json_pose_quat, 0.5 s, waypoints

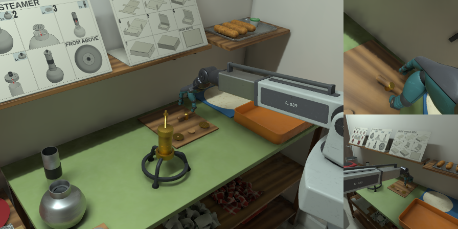R 770 -228 883, 0 -1 -100, 96 -28 0, 68, tips 15 6 122, 24 89 123, 7 89 123, -8 31 78, -18 32 70. Base. Camera 21 998 1709, 48 -71 -52, -82 -58 3
{"arm": {"position": [0.770, -0.228, 0.883], "rotation": [0.002, 0.800, 0.600, -0.002], "gripper": 0.068, "thumb": [0.015, 0.006, 0.122], "index": [0.024, 0.089, 0.123], "middle": [0.007, 0.089, 0.123], "ring": [-0.008, 0.031, 0.078], "little": [-0.018, 0.032, 0.070]}, "base": [0.000, 0.000, 0.000]}

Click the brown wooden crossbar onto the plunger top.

{"arm": {"position": [0.770, -0.226, 0.856], "rotation": [0.002, 0.797, 0.604, -0.002], "gripper": 0.054, "thumb": [0.015, 0.015, 0.122], "index": [0.024, 0.082, 0.123], "middle": [0.007, 0.080, 0.123], "ring": [-0.008, 0.031, 0.077], "little": [-0.018, 0.033, 0.070]}}
